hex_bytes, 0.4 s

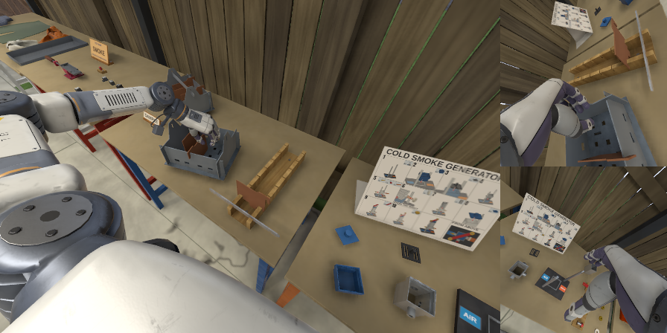R 563 209 -68, 0 100 0, 54 0 84, 96, tips 15 -12 123, 21 106 124, 4 106 125, -13 107 122, -28 104 102. L -159 522 557, 4 98 20, -99 2 11, 19, tips 15 -30 125, 21 -63 126, 4 -63 125, -13 -63 122, -27 -65 109. Head 33 50. Camera 717, 0 77 64, 100 0 0

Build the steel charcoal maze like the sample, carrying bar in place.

800800800800800800000800800800800800800800800800800800800800800800A1D56C74B78989B484CDB800800800800800800800800800800800800800800800800800
